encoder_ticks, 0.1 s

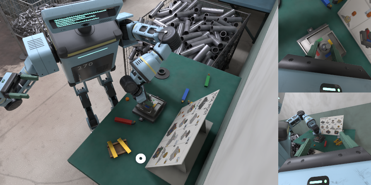R joints 18 45 63 137 -51 77 -19, 296 -333 352, 53 84 -8, 85 -53 1, 95. L joints 133 21 -122 115 -95 94 163, 445 193 77, 18 55 -82, 95 -31 1, 42. Torso joints 426. Base. Camera 1042 -206 1003, -56 31 -76, 49 87 -1
2251,2559,2765,3605,1470,2926,1830,95,3565,2286,658,3360,964,3112,3900,42,426,0,0,2048

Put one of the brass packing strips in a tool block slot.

2241,2569,2739,3588,1423,2924,1809,62,3595,2302,677,3374,984,3128,3877,42,426,0,0,2048
